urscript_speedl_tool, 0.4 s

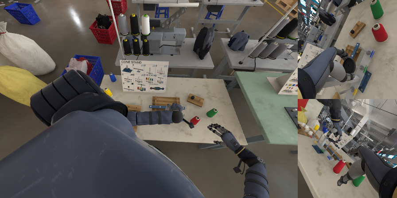R 418 722 144, -34 80 49, -42 -60 68, 96, tips 15 -12 123, 21 106 124, 4 106 125, -13 107 122, -28 104 102. L 188 736 300, -14 99 9, -56 0 -83, 54, tips 15 -11 124, 24 -80 125, 6 -80 125, -10 -42 56, -22 -42 51. Base. Head 44 60. Camera 889, 0 87 50, 100 0 0

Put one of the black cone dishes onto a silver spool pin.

speedl(in_tool([0.000, 0.000, 0.000, 0.00, 0.00, 0.00]), a=5) # right
rq_move(0) # right
set_thumb([0.000, 0.000, 0.000]) # right
set_index([0.000, 0.000, 0.000]) # right
set_middle([0.000, 0.000, 0.000]) # right
set_ring([0.000, 0.000, 0.000]) # right
set_little([0.000, 0.000, 0.000]) # right
speedl(in_tool([0.001, -0.003, 0.013, 0.00, 0.00, 0.00]), a=5) # left
rq_move(152) # left
set_thumb([0.000, 0.000, 0.000]) # left
set_index([0.000, 0.000, 0.000]) # left
set_middle([0.000, 0.000, 0.000]) # left
set_ring([0.000, 0.000, 0.000]) # left
set_little([0.000, 0.000, 0.000]) # left
set_base([0.000, 0.000, 0.000])
set_head([0.00, 0.00])
